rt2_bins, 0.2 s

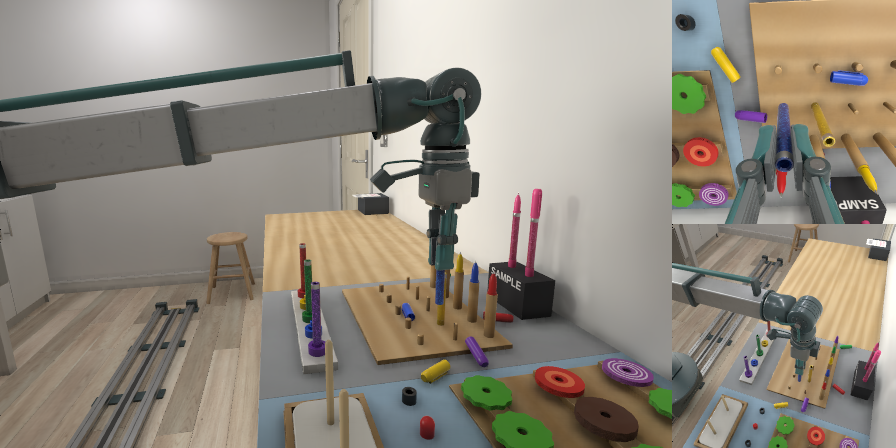R 936 -90 964, 1 0 -100, -2 100 0, 11. Base. Camera 701 -599 1141, 15 96 -22, 99 -15 -2

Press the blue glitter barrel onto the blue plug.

0 90 137 127 128 128 128 255 128 128 128
